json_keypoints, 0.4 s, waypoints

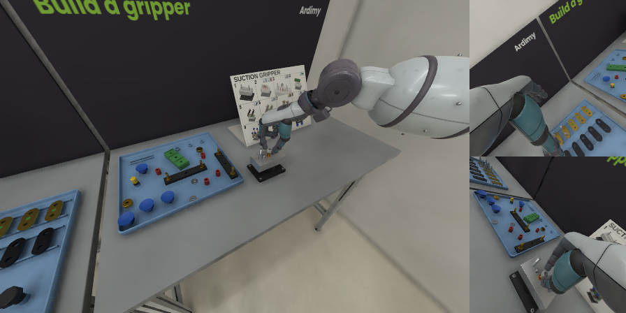R 616 -250 112, 1 0 -100, 75 66 1, 4, tips 21 41 154, 24 76 155, 9 55 86. L 506 547 357, 0 0 -100, -100 0 0, 119, tips 21 14 152, 30 -130 154, 6 -130 154. Base. Head -15 42. Camera 237 -22 445, 72 -19 -67, -26 -97 0
{"right": {"points": [614.5, -250.4, 232.0, 607.3, -257.7, 111.8, 625.1, -241.9, 112.2], "thumb": [21.1, 41.1, 153.6], "index": [24.1, 75.6, 154.9], "middle": [9.0, 54.8, 85.9]}, "left": {"points": [505.3, 547.1, 476.9, 436.0, 547.1, 356.7, 575.0, 547.1, 357.1], "thumb": [21.4, 13.5, 151.9], "index": [29.9, -129.6, 153.6], "middle": [5.7, -130.1, 154.5]}, "base": [0.0, 0.0, 0.000], "head": [-0.260, 0.728]}

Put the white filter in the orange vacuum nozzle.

{"right": {"points": [614.7, -249.6, 226.4, 608.0, -255.3, 106.4, 622.9, -242.1, 106.5], "thumb": [21.1, 45.0, 152.7], "index": [23.8, 72.4, 154.4], "middle": [9.0, 54.8, 86.6]}, "left": {"points": [505.5, 547.2, 476.9, 436.0, 547.2, 356.9, 575.0, 547.2, 356.9]}, "base": [0.1, 0.1, 0.000], "head": [-0.258, 0.727]}
